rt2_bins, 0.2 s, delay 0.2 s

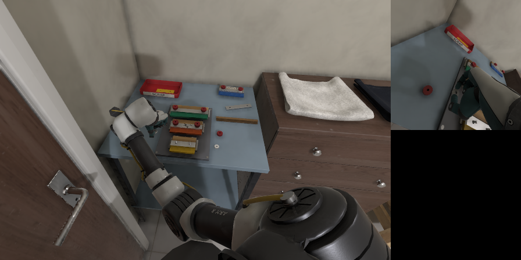R 578 -270 56, 0 0 -100, 70 -72 0, 7, tips 18 31 107, 18 61 108, 6 44 63, -10 42 57, -22 41 52. Base. Head -39 44. Camera 71 -54 611, 53 -45 -72, -63 -77 2

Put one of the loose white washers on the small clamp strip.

0 101 115 127 128 128 128 255 128 128 128 128 128 128 128 128 128 128 128 128 128 128 128 128 128 128 128 128
